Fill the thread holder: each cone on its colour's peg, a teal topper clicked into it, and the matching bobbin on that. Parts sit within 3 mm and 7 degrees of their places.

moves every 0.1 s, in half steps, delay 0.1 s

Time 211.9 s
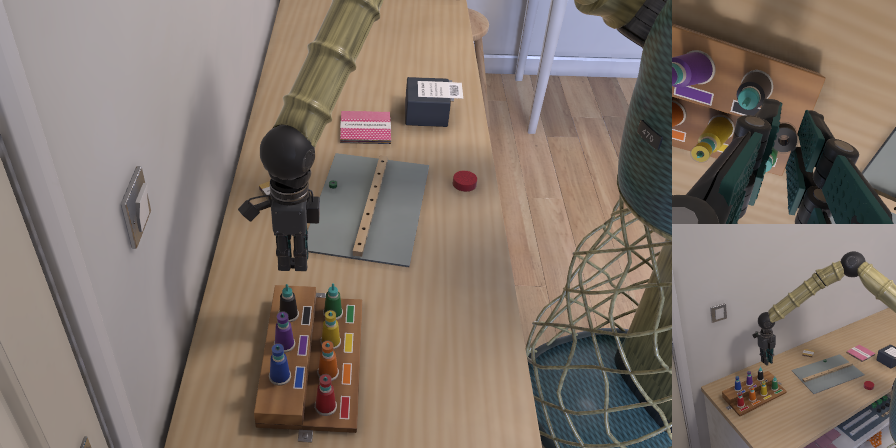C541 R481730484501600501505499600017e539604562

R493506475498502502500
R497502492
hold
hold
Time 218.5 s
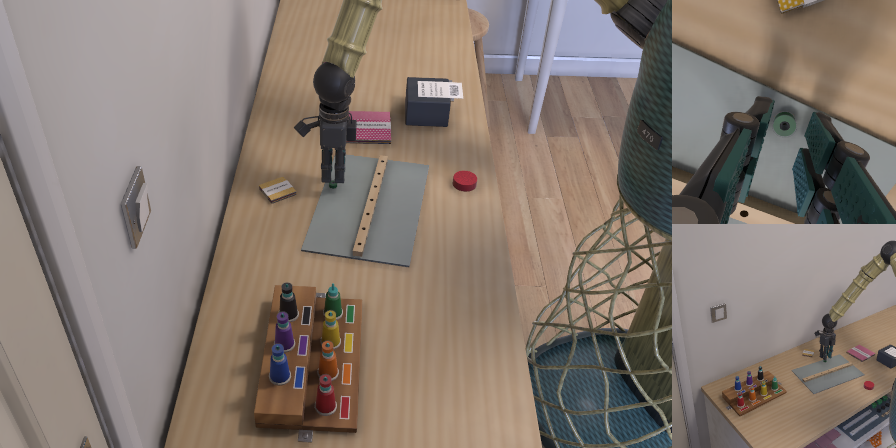C541 R500758586500600500506500600028e547599630

R500524500
R500516500
R502508498
R502502498
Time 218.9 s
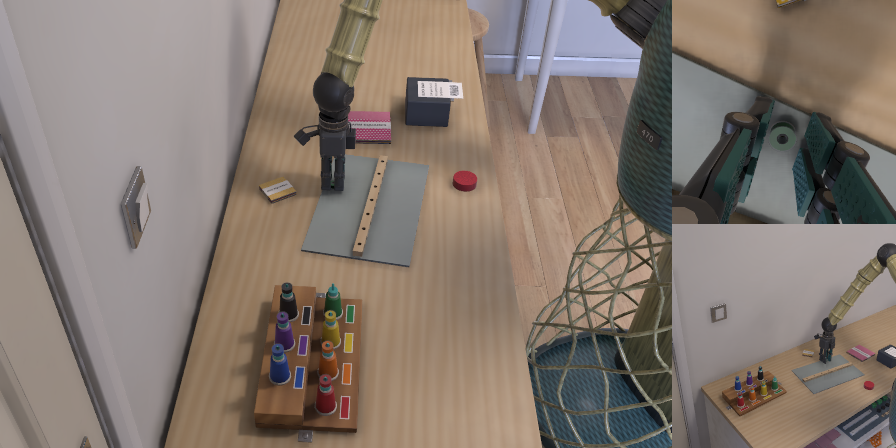C541 R500763586500600500506500600028e545602628

hold
hold
R500500500500500500485
hold
hold
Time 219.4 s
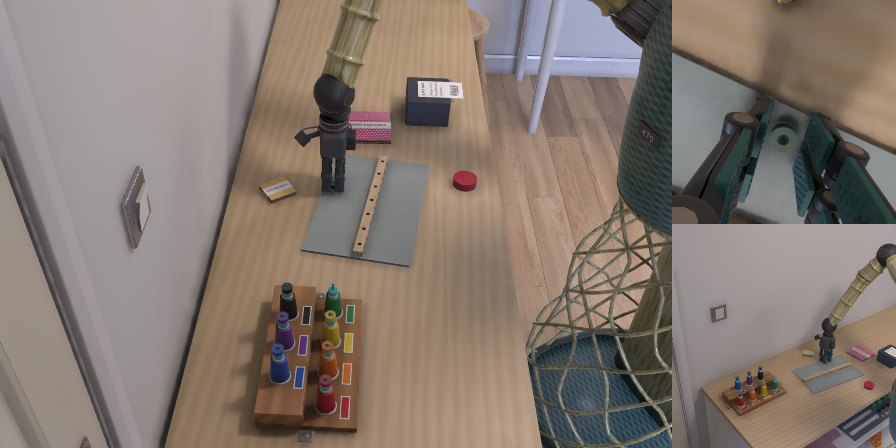C541 R500764586500600500506500600017e545602628

hold
hold
hold
R500472498e514488518
R501448490
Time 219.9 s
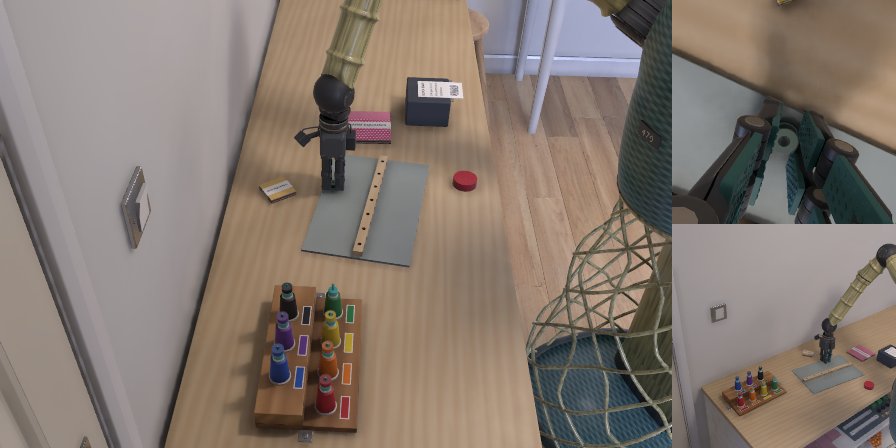C541 R500763586500600500506500600016e545602628

R503440458
R502446424
R501460400e491476437
R500470389e485486434
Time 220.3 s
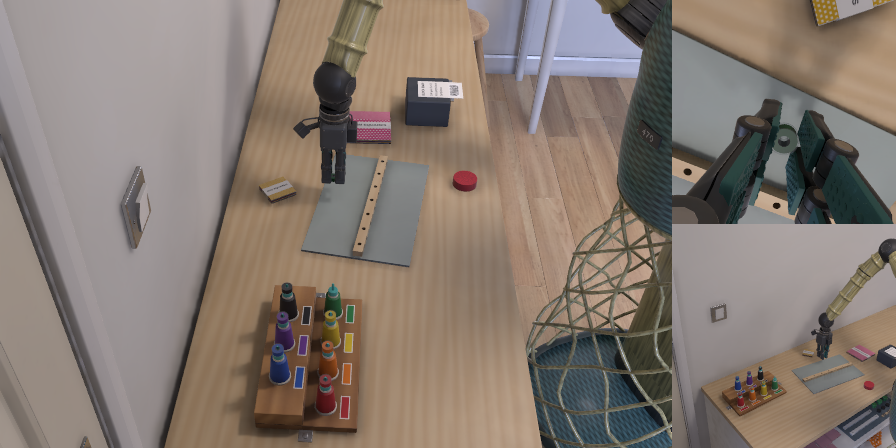C541 R500751575499600500506500600016e548595626

R502478390e484490428
R502480390e486492424
R500482389e488496424
R500480387e490496424
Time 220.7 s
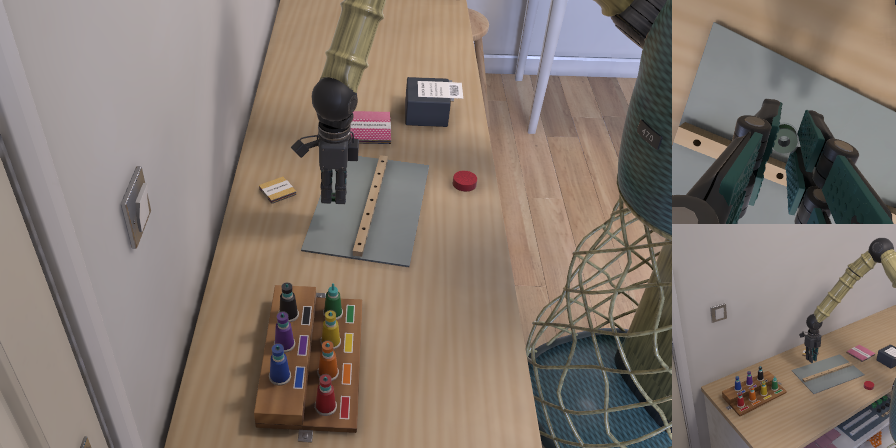C541 R500747551500600501506499600016e545592609

R502480390e490498426
R500480389e492500427
R500482389e494504427
R500482389e496506427
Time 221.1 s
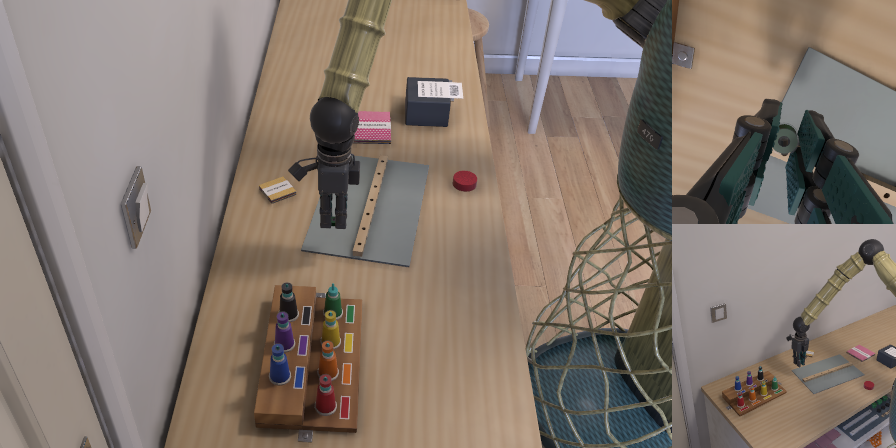C541 R500742524500600501506499600016e543592588

R502482390e498508427
R502482390e498510427
R500486391e498512427
R499490397e500516430
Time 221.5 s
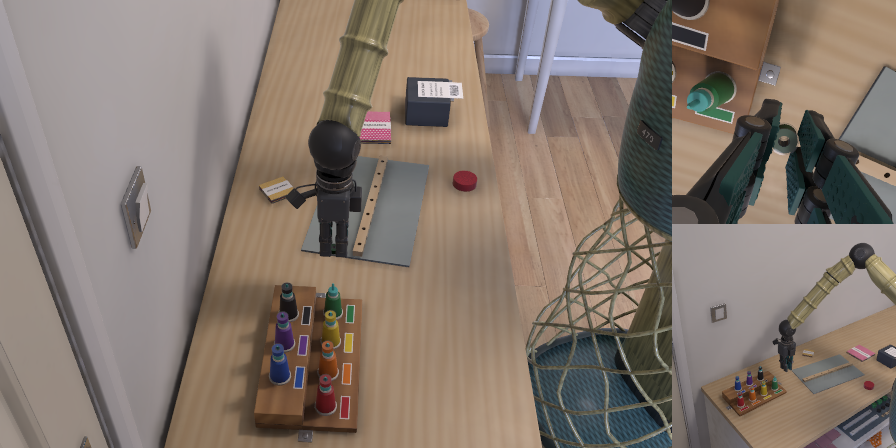C541 R500738500500600501506499600016e542594572

R501502418e498520441
R500510444e497520457
R501508470e496512477
Re499504494
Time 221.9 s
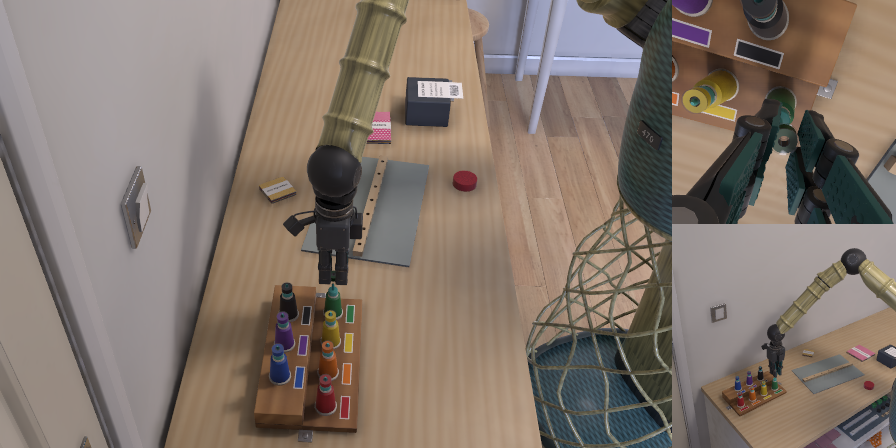C541 R500739487500600501506499600016e542597563

hold
hold
hold
hold
R500500502
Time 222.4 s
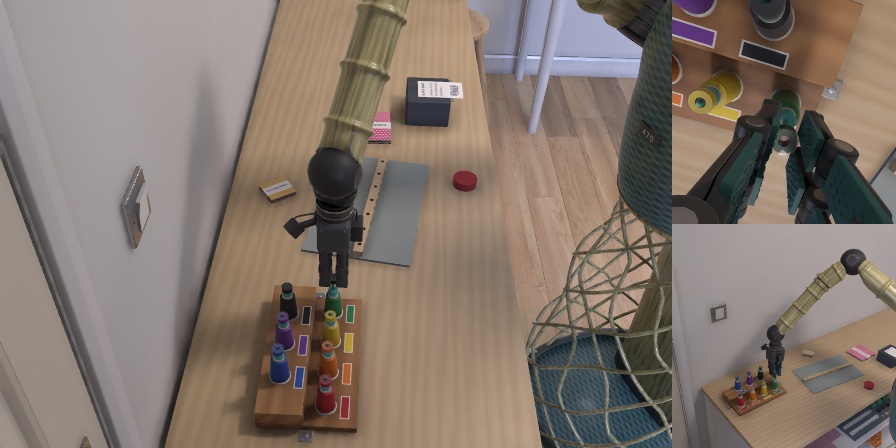C541 R500740486500600500506500600016e542597562

hold
hold
R500500500
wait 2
R500504500
R498508500
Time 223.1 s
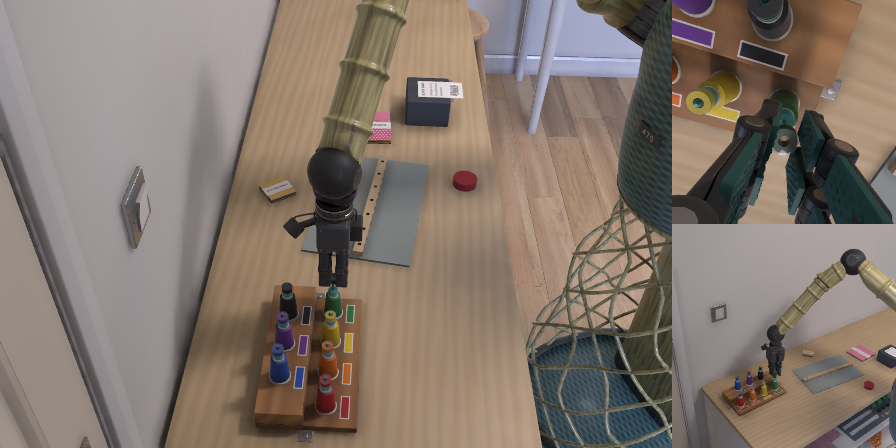C541 R500740487500600500506500600016e542597563

R498514500
R500516500
R500518498
R500518498
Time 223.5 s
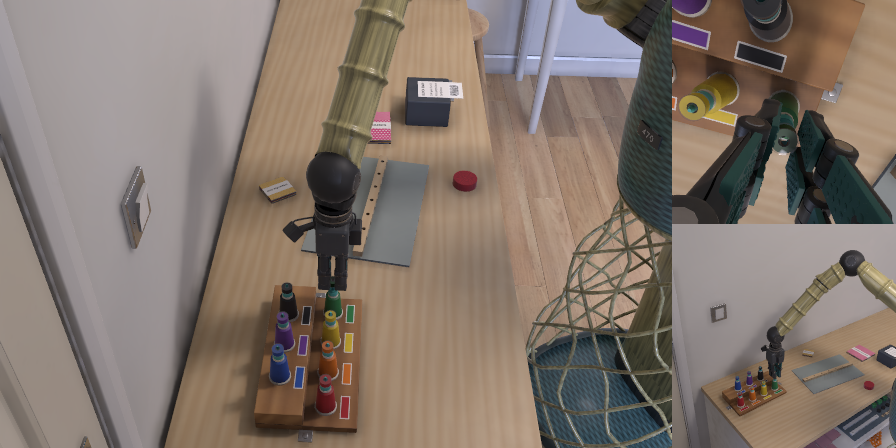C541 R500743487500600500506500600016e541600561

R500514500
R500510500
hold
hold
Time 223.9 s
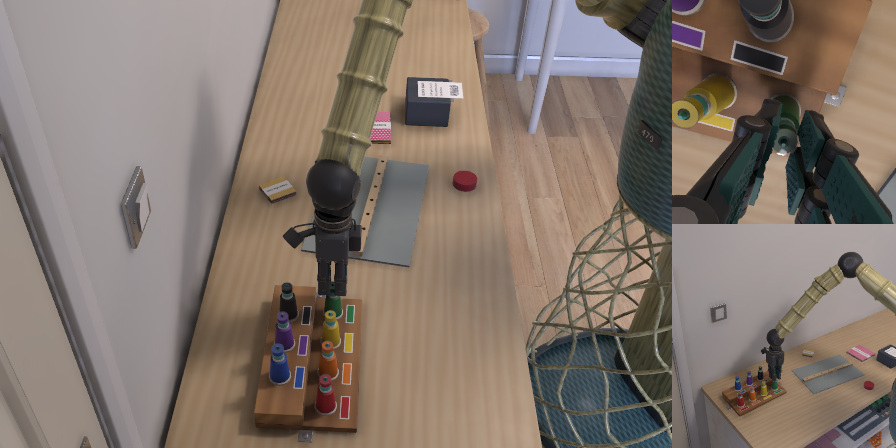C541 R500746487500600500506500600016e541601560

R500502500502500500511
Re498504504
R500500500500500500500
hold
